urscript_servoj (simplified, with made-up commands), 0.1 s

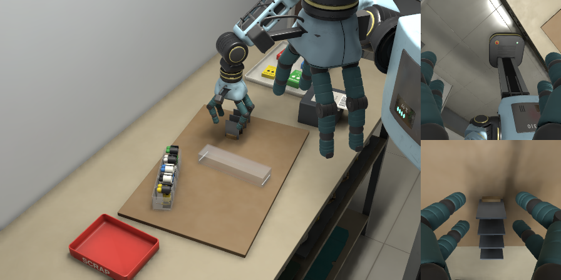R joints 25 105 -65 106 94 -49 46, 296 -525 92, 0 0 -100, 73 -68 0, 52, tips 19 -34 131, 19 34 131, -19 34 131, -19 -34 131. L joints 156 10 -147 47 -23 115 -72, 462 197 634, 0 0 -100, 0 -100 0, 112, tips 19 66 131, 19 -66 131, -19 -66 131, -19 66 131. Torso joints 777. Base. Camera 766 705 1040, -25 -75 -61, -95 32 0
right: servoj([0.4333, 1.8262, -1.1317, 1.8432, 1.6418, -0.8541, 0.8005])
right: rq_move(136)
right: set_thumb([0.019, -0.034, 0.131])
right: set_index([0.019, 0.034, 0.131])
right: set_middle([-0.019, 0.034, 0.131])
right: set_ring([-0.019, -0.034, 0.131])
left: servoj([2.7157, 0.1764, -2.5590, 0.8232, -0.4096, 2.0034, -1.2595])
left: rq_move(0)
left: set_thumb([0.019, 0.066, 0.131])
left: set_index([0.019, -0.066, 0.131])
left: set_middle([-0.019, -0.066, 0.131])
left: set_ring([-0.019, 0.066, 0.131])
set_torso([0.777])
set_base([0.000, 0.000, 0.0000])

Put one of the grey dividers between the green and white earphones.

right: servoj([0.4183, 1.7875, -1.1417, 1.8163, 1.6156, -0.8328, 0.8121])
right: rq_move(134)
right: set_thumb([0.019, -0.035, 0.131])
right: set_middle([-0.019, 0.035, 0.131])
right: set_ring([-0.019, -0.035, 0.131])
left: servoj([2.7150, 0.1758, -2.5589, 0.8221, -0.4095, 2.0037, -1.2595])
set_base([0.000, 0.000, 0.0003])
